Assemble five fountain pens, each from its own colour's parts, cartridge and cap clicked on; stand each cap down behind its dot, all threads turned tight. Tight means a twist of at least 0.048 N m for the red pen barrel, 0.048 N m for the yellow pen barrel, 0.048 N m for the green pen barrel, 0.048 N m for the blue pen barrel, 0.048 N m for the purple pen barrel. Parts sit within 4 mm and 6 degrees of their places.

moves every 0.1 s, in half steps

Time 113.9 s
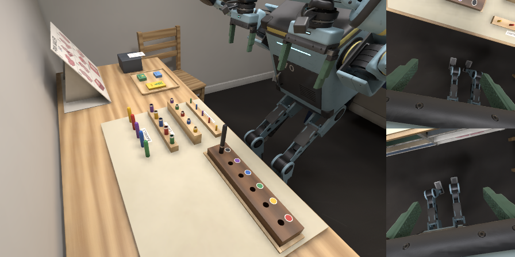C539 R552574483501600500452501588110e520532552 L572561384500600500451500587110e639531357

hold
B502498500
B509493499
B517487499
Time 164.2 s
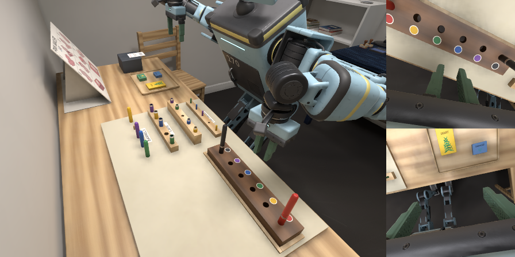C539 R483574510501600500454500589110e464539583 L549605357500600499439501579024e624565362

Re500502500 L452502595501516502500e453480485
L452500595503516500500
L451498598502516499497
L451504598500518500500
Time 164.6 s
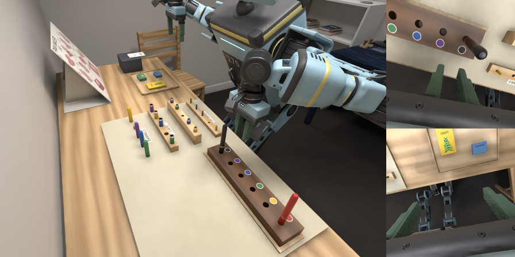C539 R483574510501600500454500589110e464539583 L539605378500600499449501586022e612560358

L453510597501514502500
L455516595
L459522587e416482499
L464526575e424484503
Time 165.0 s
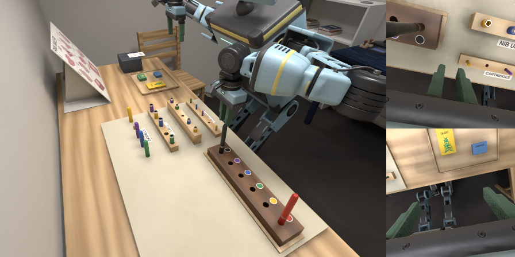C539 R483574510501600500454500589110e464539583 L529608398500600499454501589021e594557357

L476530554
L486534528
L495526509
L498512501
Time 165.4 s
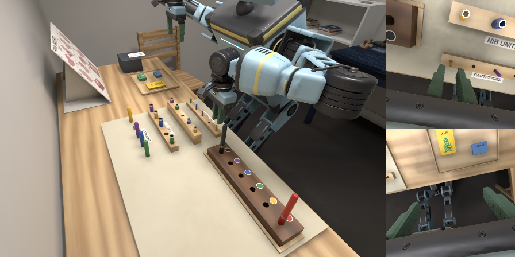C539 R483574510501600500454500589110e464539583 L525615405500600499454500589021e585557357

hold
hold
L502510499
L502522499
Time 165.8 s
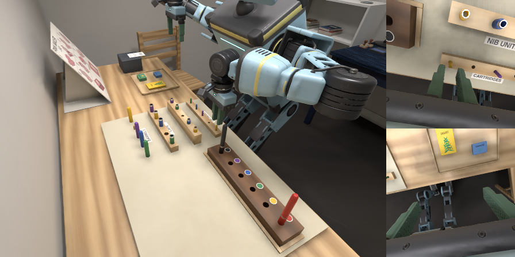C539 R483574511501600500454501589110e464539583 L525616405500600500454500589021e585557357

L500528500
L499530498
L500528500
L500524500
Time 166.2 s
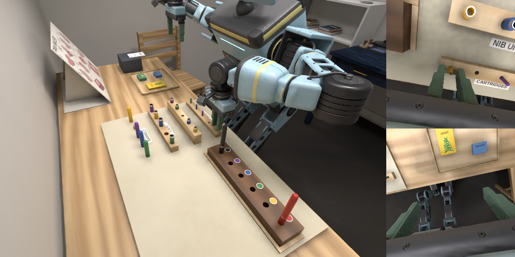C539 R483574510501600500454501589110e464539583 L525622405500600500454500589021e585560357

hold
L500504500
hold
L500500500500500500479
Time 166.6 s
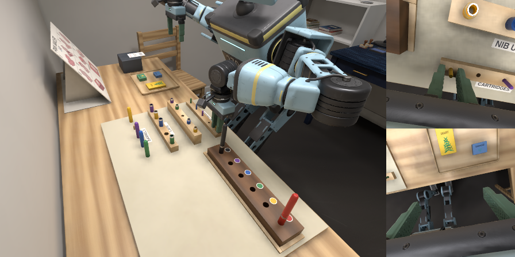C539 R483574510501600500454501589110e464539583 L525624405500600500454500589020e585561357

hold
hold
hold
hold
hold
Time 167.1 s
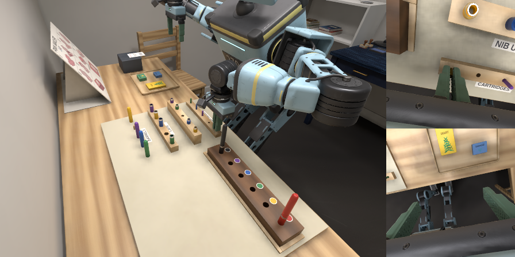C539 R483574510501600500454501589110e464539583 L525624405500600500454500589005e585561357

L500482500
L500464500
L499440498
L491424495e501462504
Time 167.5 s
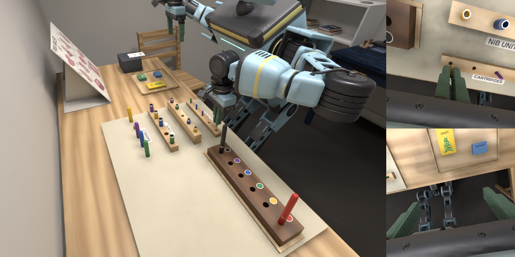C539 R483574510501600500454501589110e464539583 L525614405499600500454500589005e585558357

L467428483
L438442469
L422458461
L424472463
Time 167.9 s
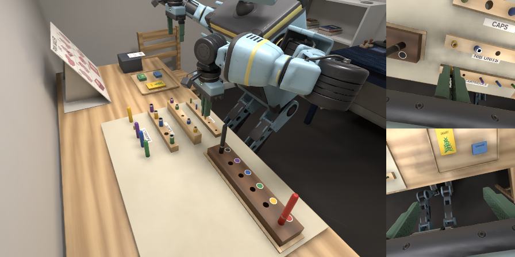C539 R483574510501600500454500589110e464539583 L512602398500600500454500589005e579552359

L447494473500500500500
L469510483
L488512494
L496506498
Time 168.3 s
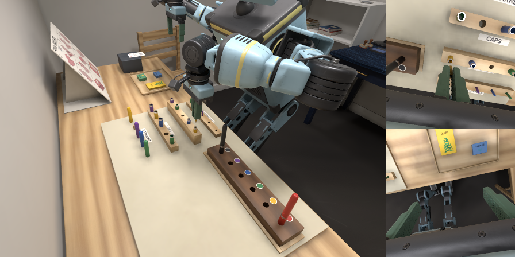C539 R483574510501600500454500589110e464539583 L506603395500600500454500589005e574553360

hold
hold
L502514499e504496499
L502528499e502504499
L500534500
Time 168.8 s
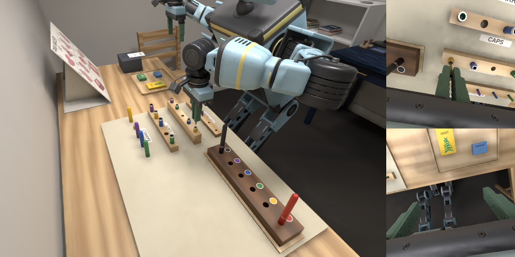C539 R483574510501600500454501589110e464539583 L506606395500600500454500589005e574553360

L501534502
L500530500
L500530500
L500532500
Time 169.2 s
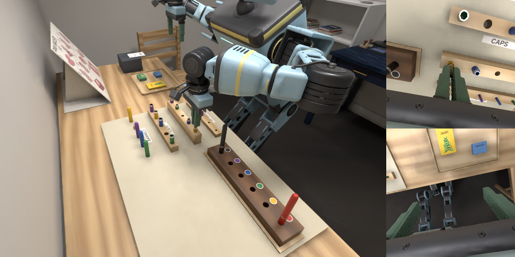C539 R483574511501600500454501589110e464539583 L506611395499600500454500589005e574555360

L502536499
L502536499
hold
hold
L503514500
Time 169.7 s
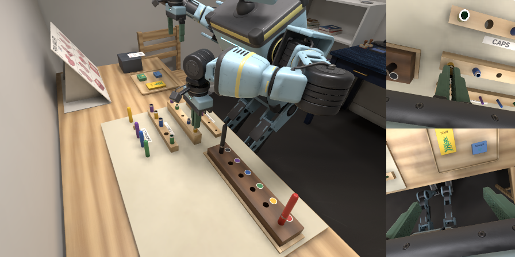C539 R483574511501600500454501589110e464539583 L506612395499600500454500589005e574556360

L503506500500500497517
L503504500
hold
hold
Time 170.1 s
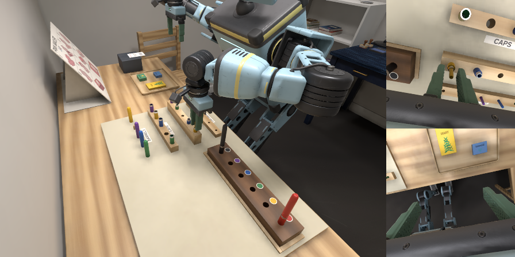C539 R483574510501600500454501589110e464539583 L506613395500600500454500589022e574557359

L498494501
L499482498
L497466500500498500504
L486456505500486500500e486474508
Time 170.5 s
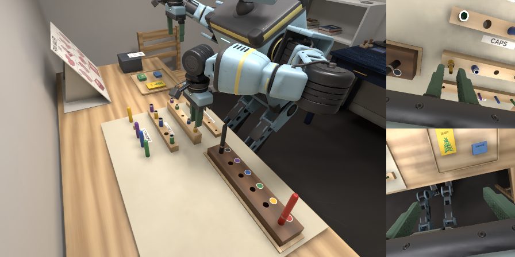C539 R483574510501600500454500589110e464539583 L506608395500600500453500588026e574555360

L470454513500466500500e473468514
L441470525500434500500e441474525
L417492536502406499500e417482536
L402502540502392499500e408484545
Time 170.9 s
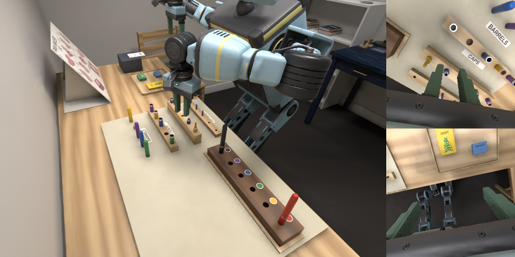C539 R483574510501600500454500589110e464539583 L491603401501600500414500551026e562549365

L402504540500388500500
L403502541500388500500
L403504541501386502500
L400504541501388502500
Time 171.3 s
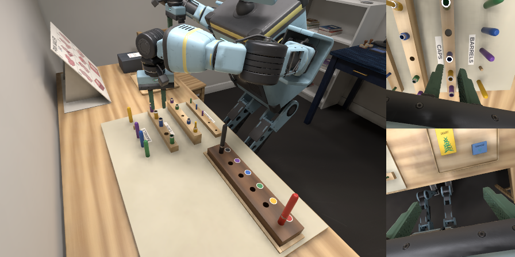C539 R483574510501600500454500589110e464539583 L470603410500600500405501470026e543548377

L400504541500388500500e418494583
L402504540500388500500
L404502539498390501500
L422504532498404501500
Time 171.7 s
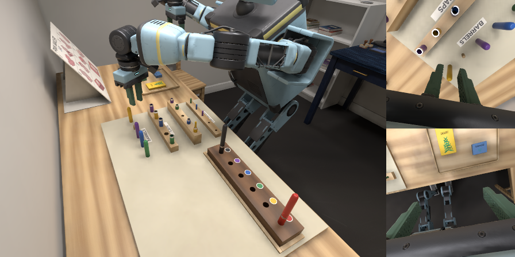C539 R483574511501600500454500589110e464539583 L450604418501600500456500410026e526548397

L443508524498424501500
L464518512500456500500
L479524506
L491518502500498503500
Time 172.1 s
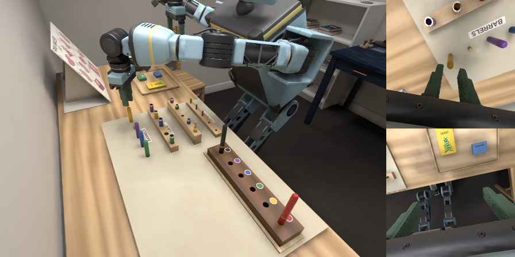C539 R483574510501600500454500589110e464539583 L443608421501600500482500402026e519552409

hold
hold
L500500500
L500504500
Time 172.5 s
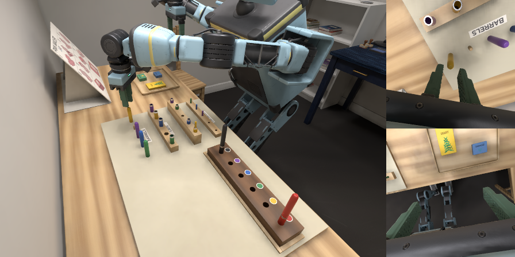C539 R483574510501600500454501589110e464539583 L443608421500600500482500402026e519553408

L500518500
L500534500
L498550501
L498556501
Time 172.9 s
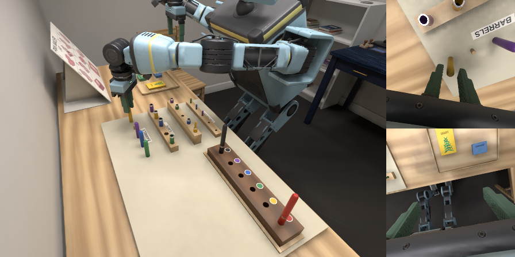C539 R483574510501600500454501589110e464539583 L443616421500600500482500402026e519556407

L500552500
L500542500
L500522500
hold
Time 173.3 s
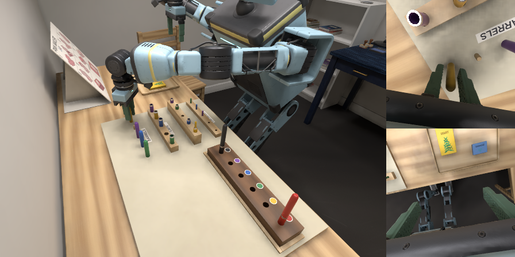C539 R483574510501600500454501589110e464539583 L443623421500600500482500402026e518561407

hold
L499500498500500500474
hold
hold
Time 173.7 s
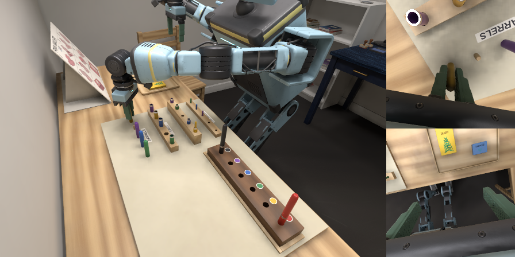C539 R483574510501600500454501589110e464539583 L443623421500600500482500402014e518561407

hold
hold
hold
L500484500
L500464500
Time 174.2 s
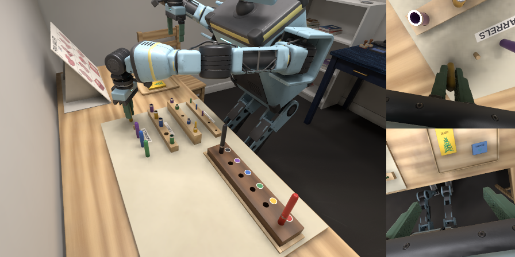C539 R483574510501600500454501589110e464539583 L443621421500600500482500402013e518560407

L502436499
L506418498500496500500
L521420491500480500500
L538438484502460499500e532444460
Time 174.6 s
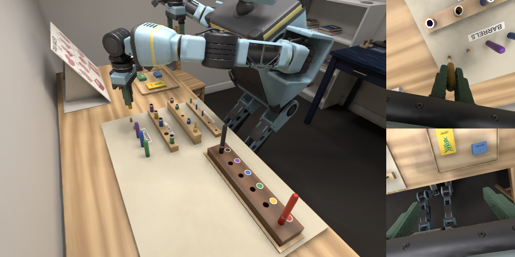C539 R483574511501600500454501589110e464539583 L446605420499600500492500400013e520552405

L559462475502436499500e545444440
L572480470500416497500e559454429
L582490465502404499500e565458427
L586492464502400499500
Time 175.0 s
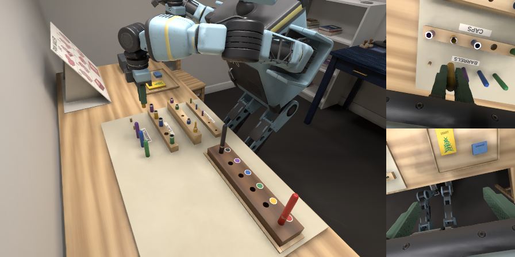C539 R483575510501600500454501589110e464539583 L461601413499600500553500415013e532541391

L590488463502396499500
L594490461500394497500
L597490459500390497500
L597490459502390499500e590464456
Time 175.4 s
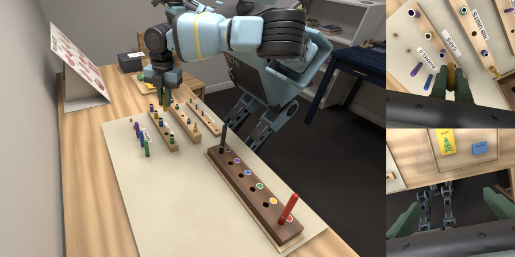C539 R483574510501600500454501589110e464539583 L482599405500600500598500478013e550533378

L594490458502392499500
L592490459502394499500e590490459
L584492465500400497500e580522454
L566496472500414497500e562546455
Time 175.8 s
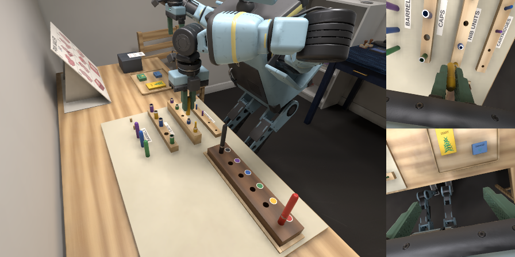C539 R483575510501600500454501589110e464539583 L501597397500600500586500551013e570531369

L544506479499440498500e540546467
L524518489500470500500
L512522496
hold
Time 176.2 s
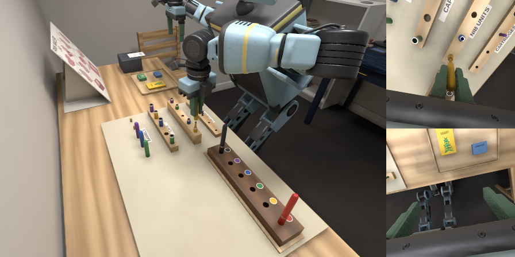C539 R483574510501600500454501589110e464539583 L506600395500600500574500567013e576538364

hold
hold
L500516500499492498500
L500532500500484500500
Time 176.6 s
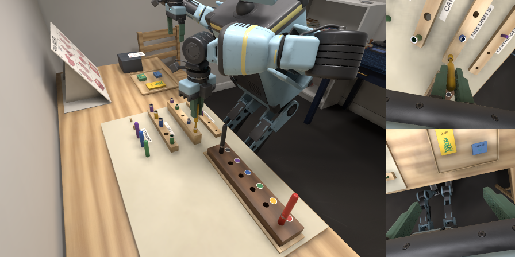C539 R483574511501600500454501589110e464539583 L506602395500600500571500570013e576538364

L500536500500488500500
L499526498
L500514500
L500506500
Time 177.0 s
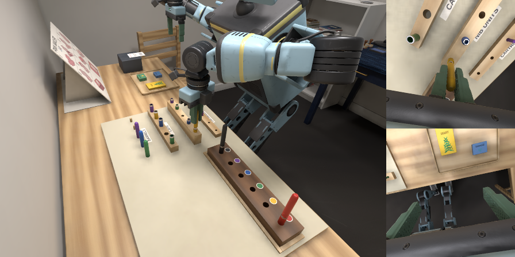C539 R483574510501600500454501589110e464539583 L506607395500600500569500573013e575540363

hold
hold
L498500501
L498502501
L498504501
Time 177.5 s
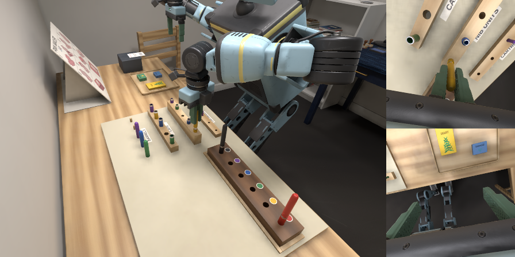C539 R483574510501600500454501589110e464539583 L506607395500600500569500573013e574541363

L500506500
L500508500
L500510500
hold
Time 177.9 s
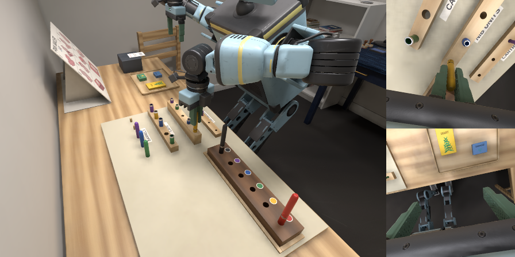C539 R483574510501600500454501589110e464539583 L506609395500600500569500573013e574541363

hold
L500504500500550500500
L500506500500600500500e504510495
L500506500500620500500
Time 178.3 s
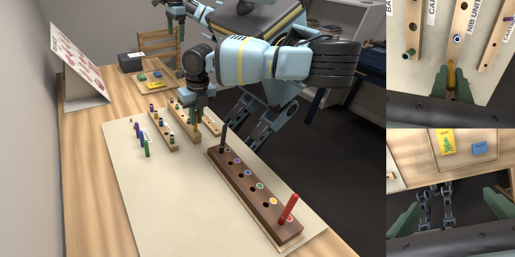C539 R483574511501600500454501589110e464539583 L506609395500600500594500534013e574542363

L500506500500622500500
L500508500500622500500e504512495
L502508499500622500500e500510497
L502508499500620500500e502512496
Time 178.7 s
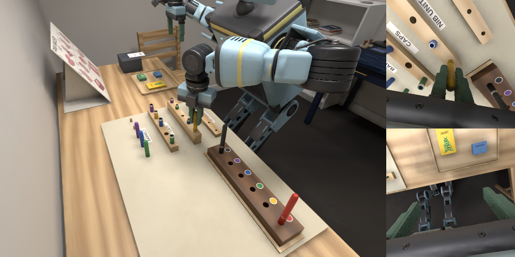C539 R483574511501600500454501589110e464539583 L505609395500600500585500448013e574545362

L500508500500616500500e504512495
L500508500500616500500
L500508500500616500500
L500508500500618500500
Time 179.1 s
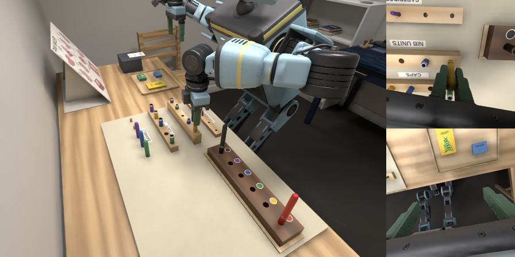C539 R483574511501600500454501589110e464539583 L505609395500600500527500404013e574547361

L502508499500616500500e499510498
L502508499500616500500e502504499
L500508500500616500500e499508498
L500506500500618500500e500510497
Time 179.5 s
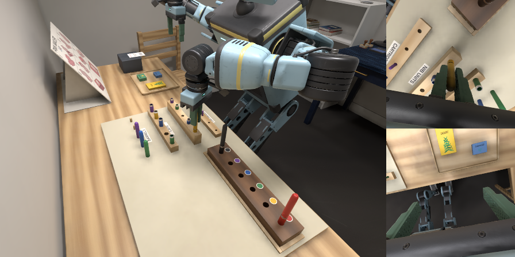C539 R483574511501600500454501589110e464539583 L505609395500600500436500423013e574549361

L500506500500618500500
L502508499500616500500
L502508499500618500500e499510498
L502506499500616500500e497508500
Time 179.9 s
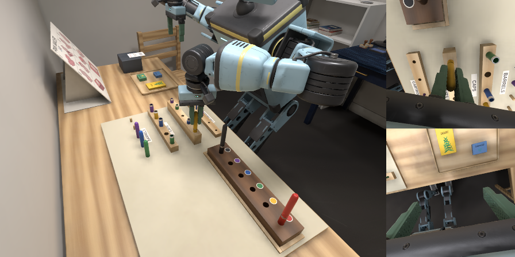C539 R483574511501600500454501589110e464539583 L506609395500600500400500498013e574551360

L500506500498618501500
L500508500498616501500e499512498
L502508499500616500500e502504499
L502506499500616500500
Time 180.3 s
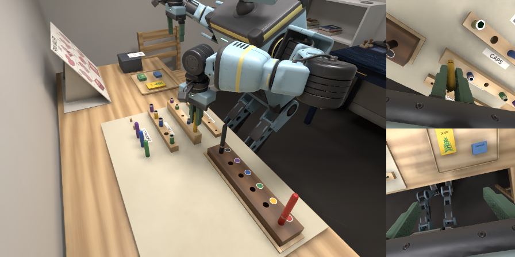C539 R483574511501600500454501589110e464539583 L506609395500600500433500574013e574552360

L500508500500616500500
L500508500500616500500
L500508500500616500500e497508500
L500508500500610500500e500500500
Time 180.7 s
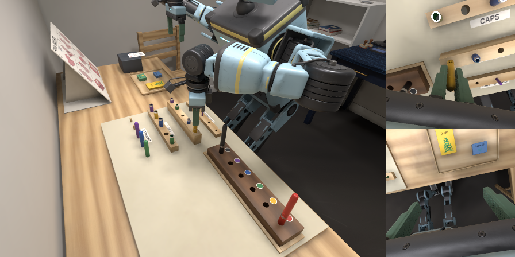C539 R483574511501600500454501589110e464539583 L506609395500600500511500599013e574554360

L500508500500570500500e500500500
L500506500500526500500e502504499
hold
hold
L500500500
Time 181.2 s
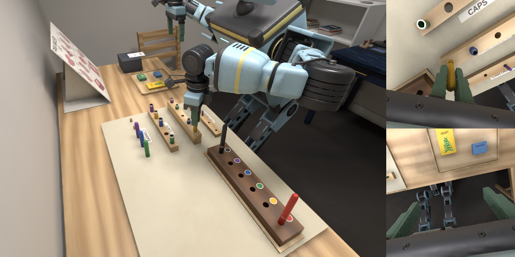C539 R483574510501600500454501589110e464539583 L506609395500600500531500595013e574554360

hold
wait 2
L500500500500500500510
L500500500500500500508
hold
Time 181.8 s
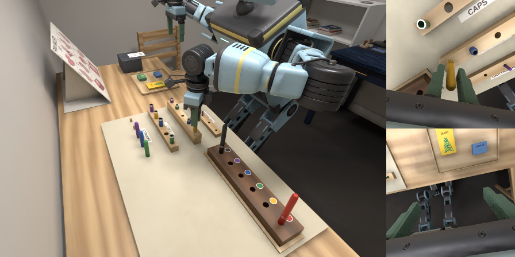C539 R483574510501600500454501589110e464539583 L506609395500600500531500595021e574554360

hold
L500500500500496500500
L500504500500462500500
L500506500500418500500
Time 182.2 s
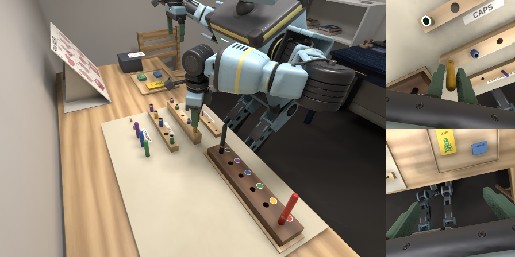C539 R483574510501600500454501589110e464539583 L506610395500600500512500599021e574554360

L500506500500394500500e503492500
L500502500502386499500
L500498500502384499500
L500500500500384500500e503490500
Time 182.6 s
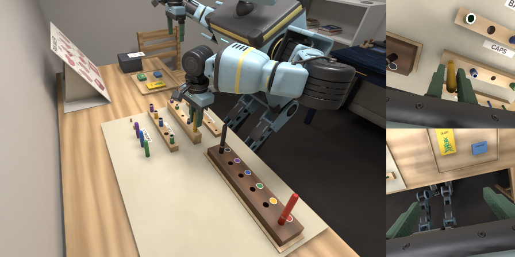C539 R483574510501600500454501589110e464539583 L506610395500600500434500575021e574553360

L500502500500384500500
L500500500500384500500
L500500500502386499500
L500500500502386499500e501490502
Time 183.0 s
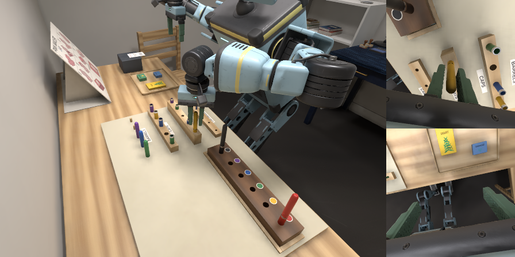C539 R483575510501600500454501589110e464539583 L506610395500600500400500499021e574552360

L500500500500386500500
L500500500500384500500
L500500500500384500500e501490502
L500500500500386500500
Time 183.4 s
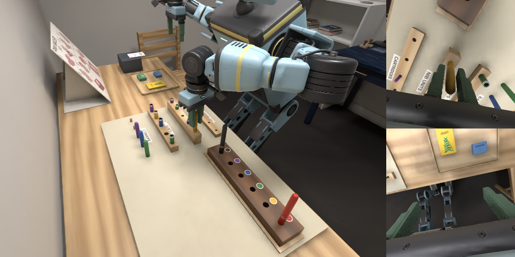C539 R483574510501600500454501589110e464539583 L506610395500600500435500424021e574550361

L500498500500386500500
L500500500502386499500e501492502
L500500500502386499500
L500500500500382500500e504486502
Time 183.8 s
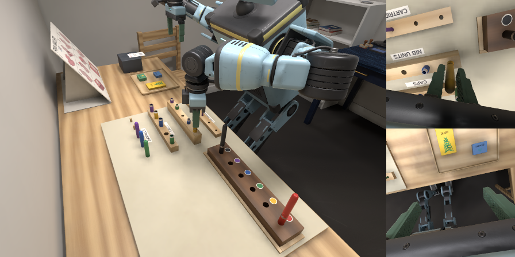C539 R483574510501600500454501589110e464539583 L506610395500600500515500401021e574548361

L500500500500380500500
L500500500500378500500
L500500500500378500500e500490503
L500500500500380500500
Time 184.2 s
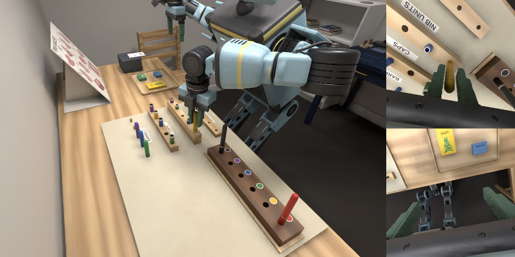C539 R483574510501600500454501589110e464539583 L506610395500600500587500450021e574546362

L500500500502388499479e501484504
L500502500502430499500
L500498500500474500500
hold
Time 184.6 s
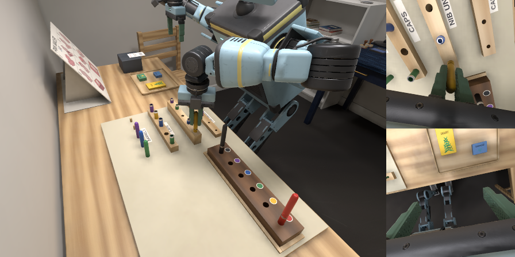C539 R483574510501600500454501589110e464539583 L506610395500600500600500491014e574544362

L500500500500508500500
L500506500500550500500
L500510500500594500500
L500508500498616501500e499516496
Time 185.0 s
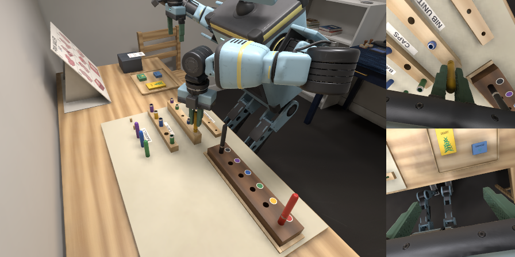C539 R483574511501600500454501589110e464539583 L506610395500600500585500447013e574545362

L500508500500622500500e500508497
L500508500500622500500
L500508500500622500500
L502508499500620500500e502512496
